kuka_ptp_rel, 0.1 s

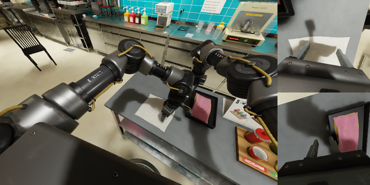R joints 96 -4 -123 33 -75 24 -38, 699 -156 99, 9 -9 -99, -21 -97 7, 37. L joints 94 -8 -110 87 -70 5 66, 464 -44 39, 0 0 -100, -87 49 0, 89. Torso joints 781. Base. Head 20 49. Camera 124 27 594, 62 23 -75, 34 -94 0

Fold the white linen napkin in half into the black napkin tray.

R: PTP_REL {A1 -0.11, A2 0.01, A3 1.18, A4 1.00, A5 -0.02, A6 0.45, A7 1.60}
L: PTP_REL {A1 0.15, A2 0.62, A3 -0.49, A4 1.36, A5 0.64, A6 -0.33, A7 -3.01}
L: GRIP(82.9)
SET_torso({t1 1.8})
